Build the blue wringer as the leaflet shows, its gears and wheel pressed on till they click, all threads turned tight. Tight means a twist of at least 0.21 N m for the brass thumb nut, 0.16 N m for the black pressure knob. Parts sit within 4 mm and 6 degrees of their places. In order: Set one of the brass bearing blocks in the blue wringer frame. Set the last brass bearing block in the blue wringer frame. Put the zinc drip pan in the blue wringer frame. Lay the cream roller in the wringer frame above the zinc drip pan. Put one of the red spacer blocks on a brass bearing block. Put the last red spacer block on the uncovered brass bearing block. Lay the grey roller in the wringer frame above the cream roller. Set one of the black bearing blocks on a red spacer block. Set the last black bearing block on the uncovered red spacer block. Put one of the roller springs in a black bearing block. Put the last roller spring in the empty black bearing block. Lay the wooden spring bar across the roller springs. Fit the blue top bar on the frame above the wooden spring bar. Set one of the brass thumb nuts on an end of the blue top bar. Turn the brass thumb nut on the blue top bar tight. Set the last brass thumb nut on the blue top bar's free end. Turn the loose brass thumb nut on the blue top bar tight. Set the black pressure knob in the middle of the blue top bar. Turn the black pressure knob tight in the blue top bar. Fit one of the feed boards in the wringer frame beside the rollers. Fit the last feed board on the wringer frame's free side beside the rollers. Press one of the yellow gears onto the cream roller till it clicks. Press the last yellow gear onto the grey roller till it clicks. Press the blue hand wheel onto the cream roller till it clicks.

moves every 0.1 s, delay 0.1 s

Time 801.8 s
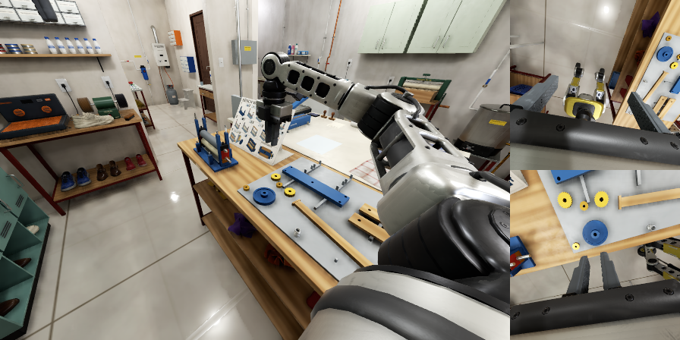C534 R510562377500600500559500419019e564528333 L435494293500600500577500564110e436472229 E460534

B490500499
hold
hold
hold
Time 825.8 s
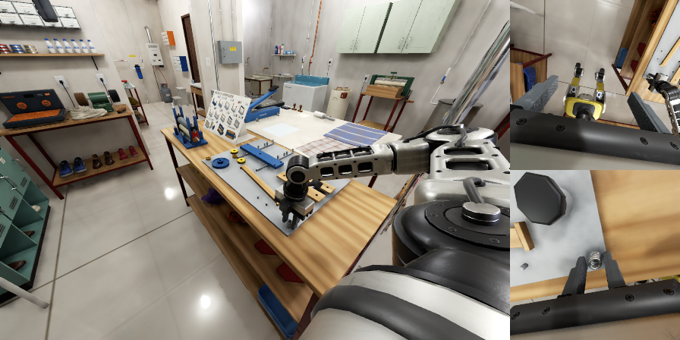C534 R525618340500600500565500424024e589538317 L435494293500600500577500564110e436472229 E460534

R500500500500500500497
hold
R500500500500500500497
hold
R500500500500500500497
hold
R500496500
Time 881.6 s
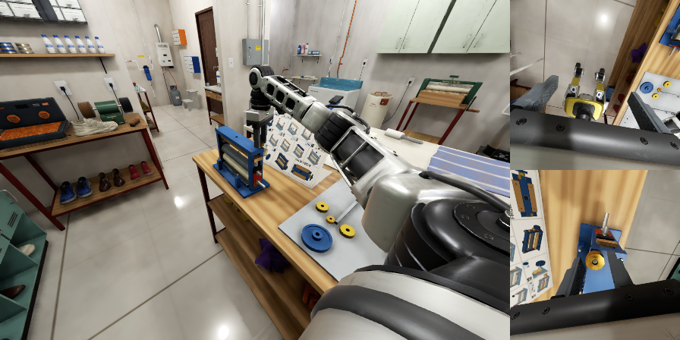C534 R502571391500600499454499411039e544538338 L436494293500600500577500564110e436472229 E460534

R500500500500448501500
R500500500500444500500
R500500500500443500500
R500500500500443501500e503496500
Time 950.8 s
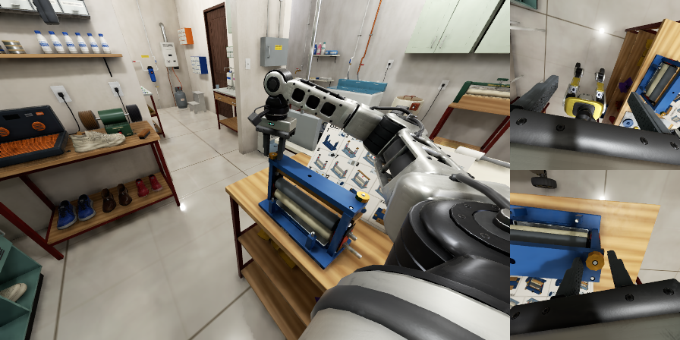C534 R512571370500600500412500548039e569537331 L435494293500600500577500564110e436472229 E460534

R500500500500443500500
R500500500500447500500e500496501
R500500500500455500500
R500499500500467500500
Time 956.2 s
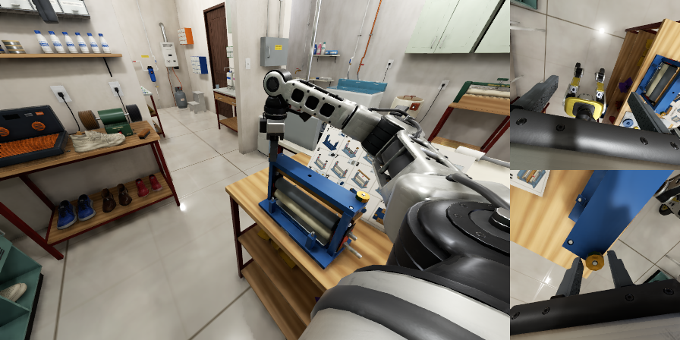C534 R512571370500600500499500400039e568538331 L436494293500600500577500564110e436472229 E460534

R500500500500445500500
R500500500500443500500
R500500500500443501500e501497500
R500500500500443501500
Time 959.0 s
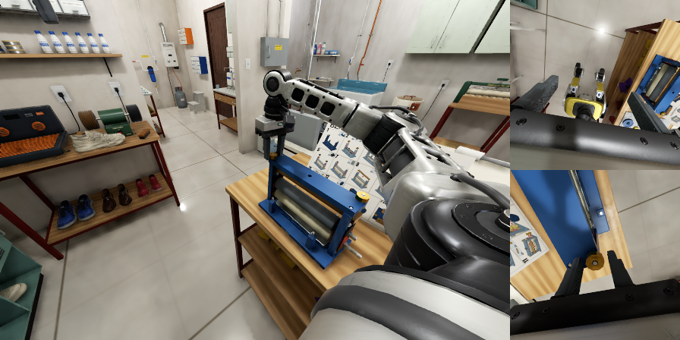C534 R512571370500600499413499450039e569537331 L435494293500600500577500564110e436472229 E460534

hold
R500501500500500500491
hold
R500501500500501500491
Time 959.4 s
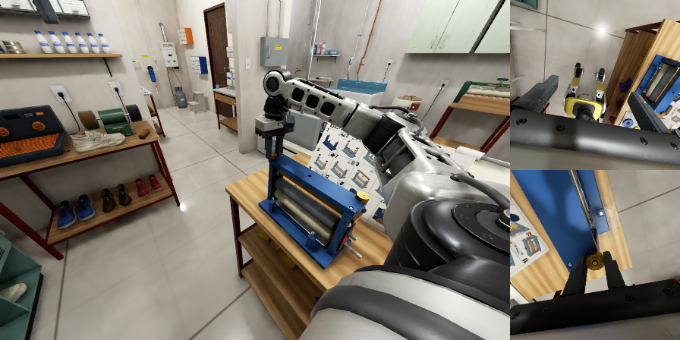C534 R512571370500600499413500450026e569537331 L435494293500600500577500564110e436472229 E460534

R500501500500512500500
R500501500500526500500
R500501500500540500500
R500501500500550500500
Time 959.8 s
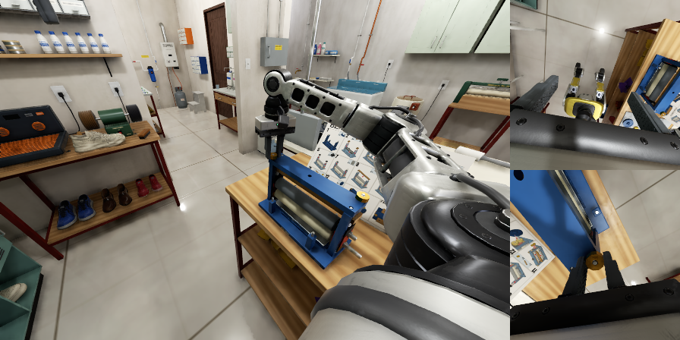C534 R512571370500600499404499474026e569537331 L436494293500600500577500564110e436472229 E460534

R500501500500556500500
R500501500500557499500
R500501500500557499500e501498500
R500501500500557499500
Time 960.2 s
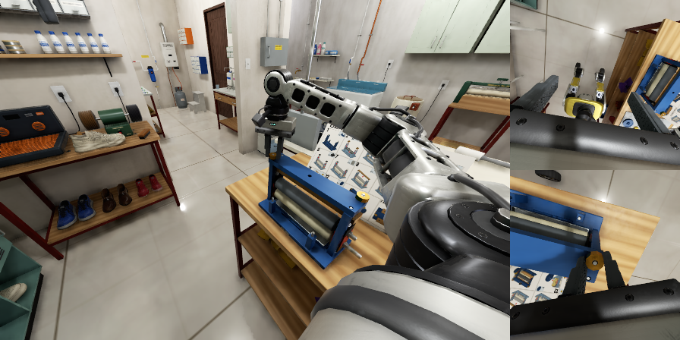C534 R512571370499600500414500551026e569538331 L435494293500600500577500564110e436472229 E460534

R500501500500557500500
R500501500499557500500
R500501500499557500500
R500501500499556499500
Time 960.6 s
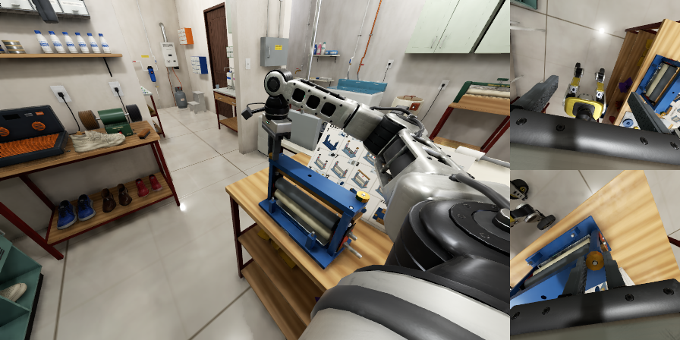C534 R512571370499600500480500598026e569537331 L435494293500600500577500564110e436472229 E460534

R500501500499556499500e501497500
R500501500499557500500
R500501500499557500500
R500501500499557500500
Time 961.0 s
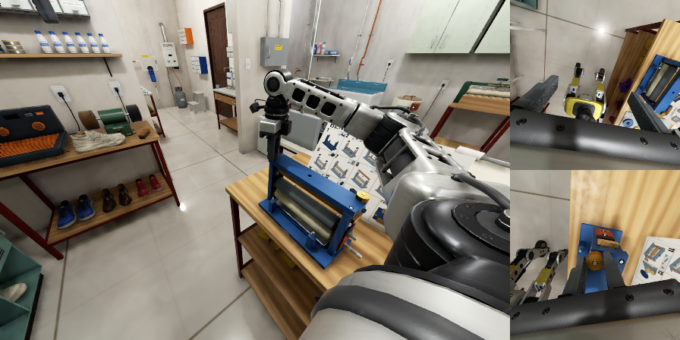C534 R512571370499600500559500581026e569537331 L435494293500600500577500564110e436472229 E460534

R500501500499557500500
R500501500500557500500
R500501500500557500500
R500501500499557500500
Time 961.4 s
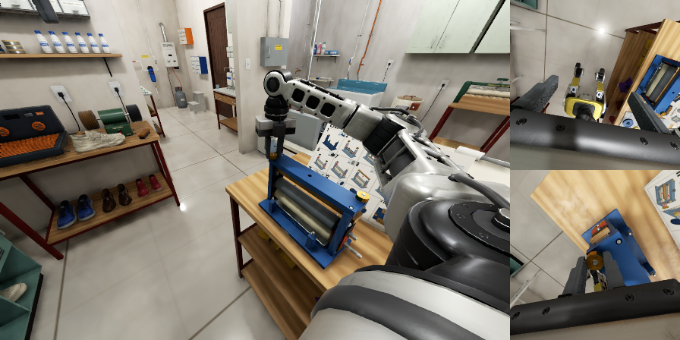C534 R512571370500600500599500511026e569538331 L435494293500600500577500564110e436472229 E460534

R500501500499557500500
R500501500500557499500e501497500
R500501500500557499500
R500501500500556500500
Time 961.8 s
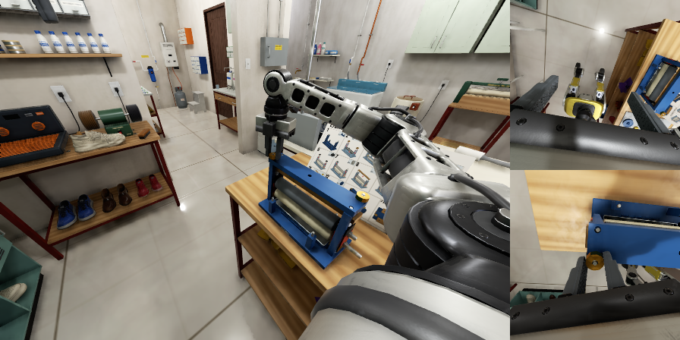C534 R512571370500600500575500434026e569538331 L435494293500600500577500564110e436472229 E460534

R500501500499556500500
R500501500499556500500
R500501500500550499500
R500501500500541499500
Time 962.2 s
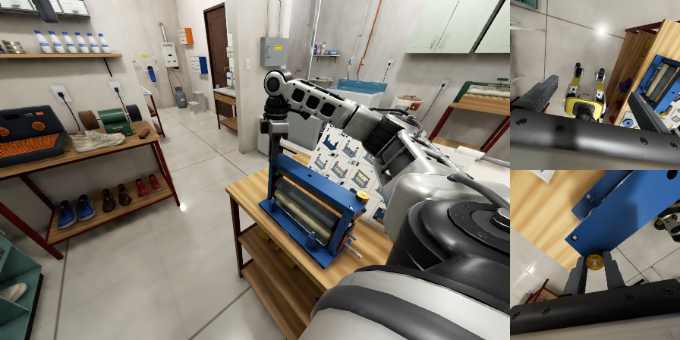C534 R512571370499600500504500400026e569538331 L435494293500600500577500564110e436472229 E460534

R500501500500526500500
hold
hold
hold
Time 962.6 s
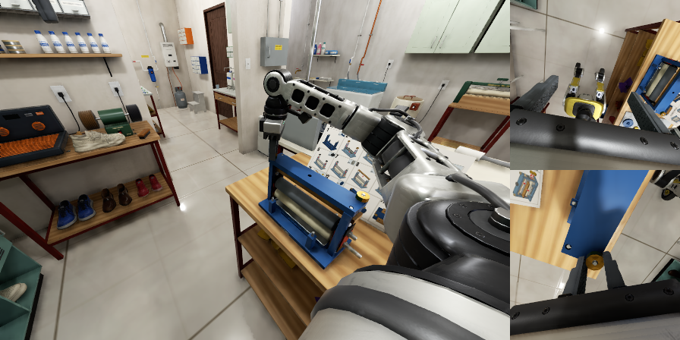C534 R512571370500600500473500404026e569538331 L436494293500600500577500564110e436472229 E460534

R500501500499500500514
hold
hold
hold
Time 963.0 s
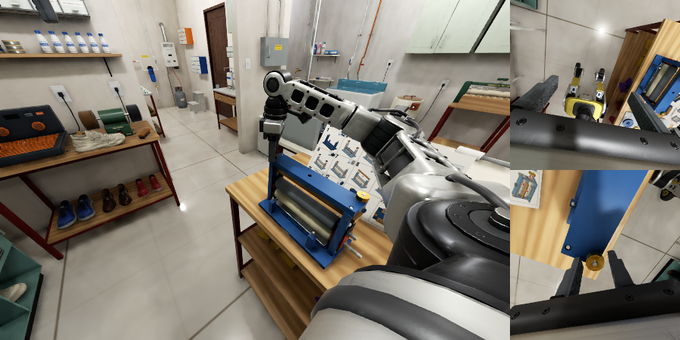C534 R512572370500600499473499404040e568538331 L435494293500600500577500564110e436472229 E460534

R500499500501494500500
R500499500501479500500
R500500500500464500500
R500500500500453500500e501496500
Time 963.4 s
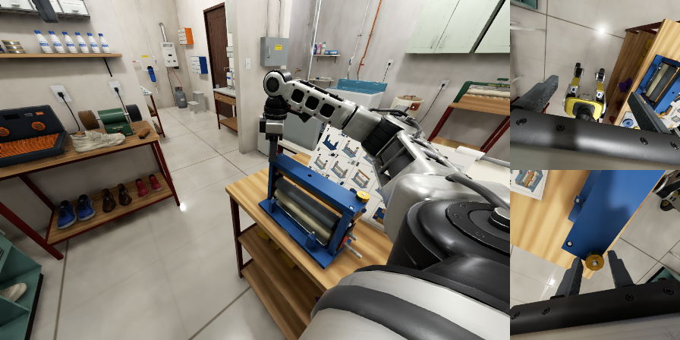C534 R512571370500600500493500400040e568538331 L435494293500600500577500564110e436472229 E460534

R500500501500447500500
R500500500500444500500
R500500500500443500500
R500500500500443500500
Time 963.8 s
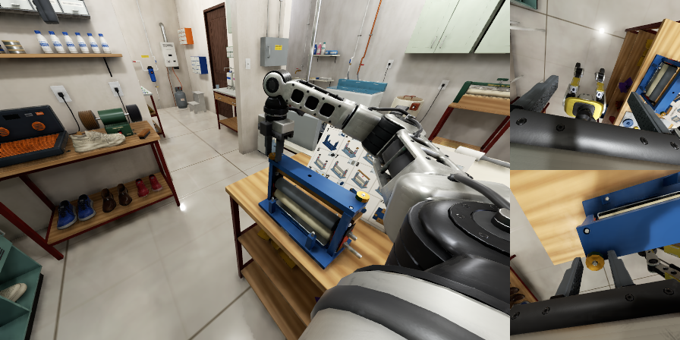C534 R512572370500600500565500424040e569538331 L436494293500600500577500564110e436472229 E460534

R500500500500443500500
R500500500500443500500
R500500500500443500500
R500500500500443500500e501497500
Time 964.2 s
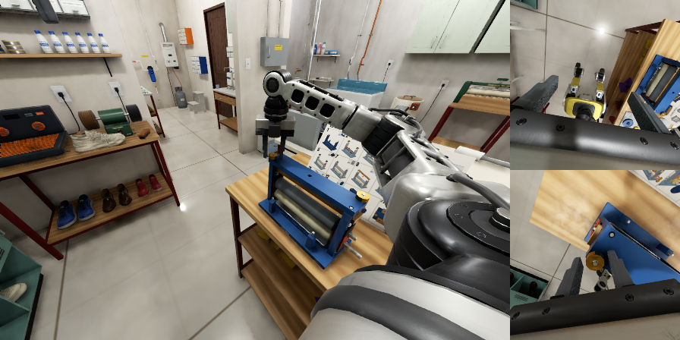C534 R512571370500600500600500497040e569538331 L435494293500600500577500564110e436472229 E460534

R500500500500444500500
R500500500500444500500
R500500500500443500500
R500500500500443500500
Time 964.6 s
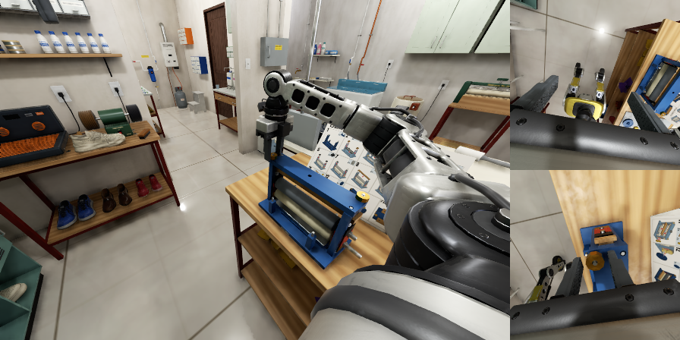C534 R512571370500600501570500571040e569537331 L435494293500600500577500564110e436472229 E460534

R500500500500443500500
R500500500500443500500e501497500
R500500500500443500500
R500500500500444500500
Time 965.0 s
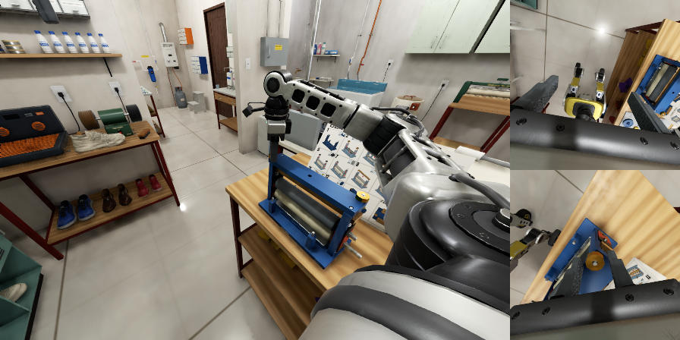C534 R512571370500600500494500600040e569537331 L436494293500600500577500564110e436472229 E460534

R500501500500444500500
R500500500500443500500
R500500500500446500500
R500500500500453500500
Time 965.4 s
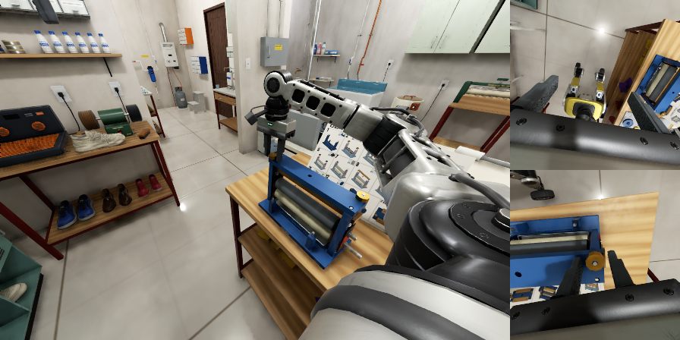C534 R512571370499600500423500563040e569537331 L435494293500600500577500564110e436472229 E460534

R500500500500465500500
R500500500500481501500
hold
hold
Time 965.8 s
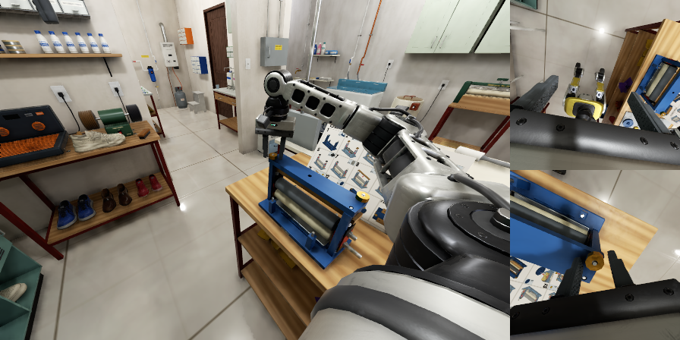C534 R512572370499600499403499526040e569538331 L435494293500600500577500564110e436472229 E460534

R500500500500501500491
hold
R500500500500500500491
hold
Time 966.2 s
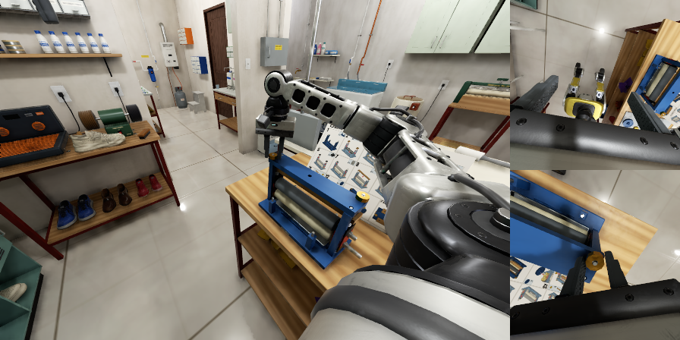C534 R512572370499600499404499527027e569538331 L435494293500600500577500564110e436472229 E460534

R500500500500500500491
hold
R500500500500504500500
R500500500500515499500e501496500
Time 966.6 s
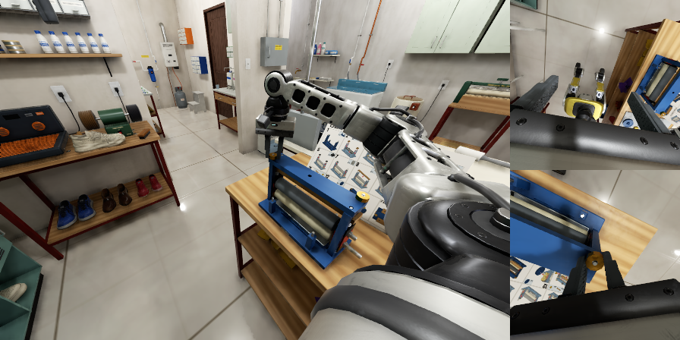C534 R512572370499600499404499527026e569538331 L435494293500600500577500564110e436472229 E460534

R500500500500529499500
R500500500500543500500
R500500500500552500500
R500500500500556500500
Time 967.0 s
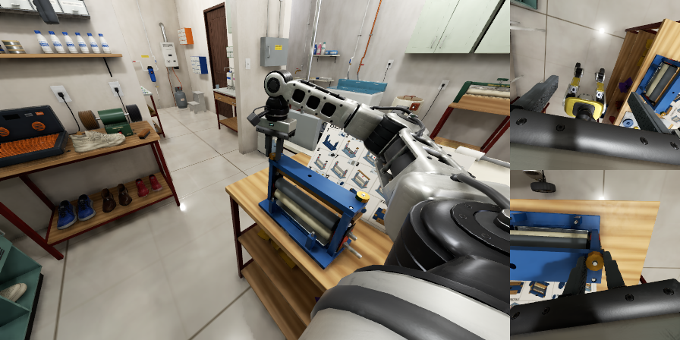C534 R512572370499600500427499569026e569537331 L436494293500600500577500564110e436472229 E460534

R500500500500557500500
R500500500500557500500
R500500500500557499500
R500500500500557499500e501497500
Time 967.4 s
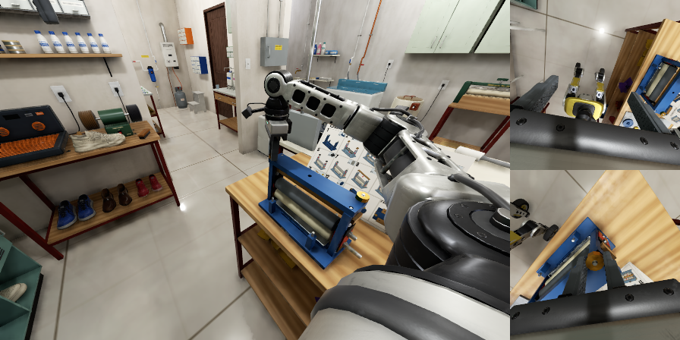C534 R512572370499600501502499600026e569538331 L435494293500600500577500564110e436472229 E460534

R500500500500557500500
R500500500500557500500
R500500500500557500500
R500500500500557500500
